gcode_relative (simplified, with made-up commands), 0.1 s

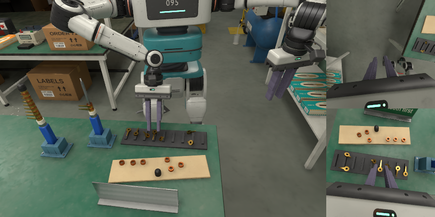R 450 -96 48, 39 -6 -92, -14 -99 0, 25. L 457 324 177, -10 -3 -99, 21 -98 0, 26. Base. Camera 1028 -31 590, -79 -3 -62, 1 100 -6

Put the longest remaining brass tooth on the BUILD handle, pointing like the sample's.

T1 G91 G1 X0.1 Y0.0 Z-4.5
